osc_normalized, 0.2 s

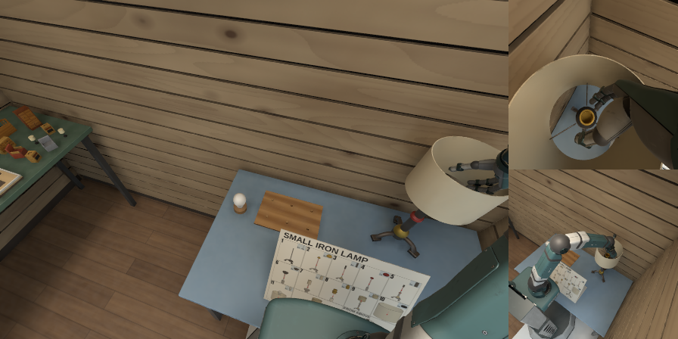R 586 -232 1157, 38 47 -80, -5 -85 -52, 63, tips 15 8 124, 24 86 125, 6 86 125. Base. Camera 12 197 1693, 60 20 -78, 32 -95 0

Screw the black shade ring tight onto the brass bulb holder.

[0.009, 0.002, -0.035, -0.231, 0.003, 0.564, -0.32, 0.000, 0.000, 0.000, 0.000, 0.000, 0.000, 0.000, 0.000, 0.000, 0.000, 0.000, 0.000]
